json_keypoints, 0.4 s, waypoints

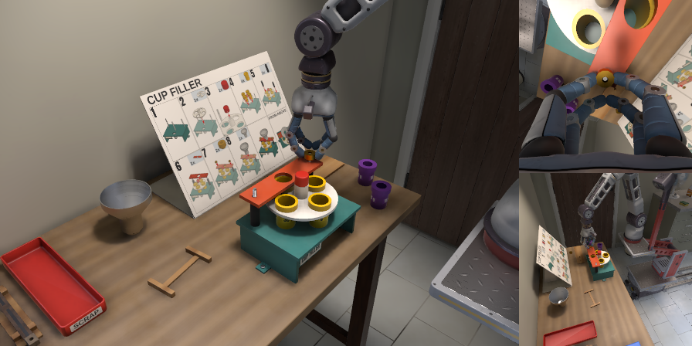R 731 134 166, 0 0 -100, 88 48 0, 19, tips 18 -17 147, 18 18 146, -18 7 143, -18 -6 143. Base. Camera 236 836 657, 57 -61 -55, -74 -68 -1
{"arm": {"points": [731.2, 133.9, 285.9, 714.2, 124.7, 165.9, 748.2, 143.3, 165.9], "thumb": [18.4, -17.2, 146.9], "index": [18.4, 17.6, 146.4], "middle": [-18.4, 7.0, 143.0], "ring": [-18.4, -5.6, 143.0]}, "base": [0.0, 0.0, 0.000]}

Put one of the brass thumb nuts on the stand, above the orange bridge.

{"arm": {"points": [713.9, 135.2, 285.6, 703.1, 140.0, 165.5, 724.7, 129.1, 165.6], "thumb": [18.5, -4.6, 142.3], "index": [18.4, 2.4, 140.9], "middle": [-18.4, 1.7, 141.1], "ring": [-18.4, -0.3, 140.5]}}
